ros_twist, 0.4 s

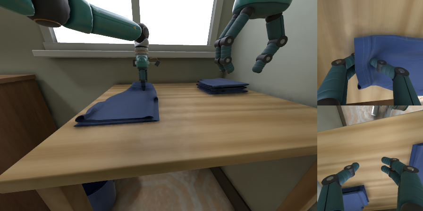R 465 -104 900, 1 0 -100, -23 97 0, 51, tips 0 -35 145, 12 34 146, -12 34 147. L 662 208 786, -9 -4 -99, -94 -33 10, 3, tips 0 8 139, 12 -11 143, -12 -12 143. Base. Head 13 23. Camera 181 21 908, 90 21 -38, 23 -97 0

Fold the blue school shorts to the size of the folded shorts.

right_twist: {linear: {x: 0.000, y: 0.000, z: 0.000}, angular: {x: 0.00, y: 0.00, z: 0.00}}
right_gripper: {position: 0.052}
right_thumb: {thumb_x: 0.000, thumb_y: 0.000, thumb_z: 0.000}
right_index: {index_x: 0.000, index_y: 0.000, index_z: 0.000}
right_middle: {middle_x: 0.000, middle_y: 0.000, middle_z: 0.000}
left_twist: {linear: {x: -0.010, y: -0.003, z: -0.001}, angular: {x: -0.01, y: 0.02, z: 0.02}}
left_gripper: {position: 0.026}
left_thumb: {thumb_x: 0.000, thumb_y: 0.035, thumb_z: 0.014}
left_index: {index_x: 0.000, index_y: -0.027, index_z: 0.009}
left_middle: {middle_x: 0.000, middle_y: -0.030, middle_z: 0.011}
cmd_vel: {linear: {x: 0.000, y: 0.000}, angular: {z: 0.000}}
head: {pan: 0.00, tilt: 0.00}
